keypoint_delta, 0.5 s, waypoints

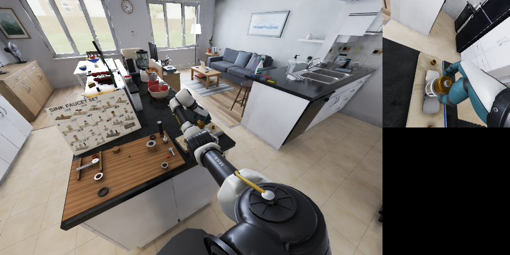R 65 492 661, 0 100 -1, 99 0 17, 52, tips 13 11 124, 24 78 126, 6 79 126, -10 42 57, -22 42 51. Base. Head -42 38. Camera 624, 0 63 78, 100 0 0

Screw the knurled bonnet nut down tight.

R500501500534499442468500556t501498500i500506500m500504499r500498507l501496507 B500500500
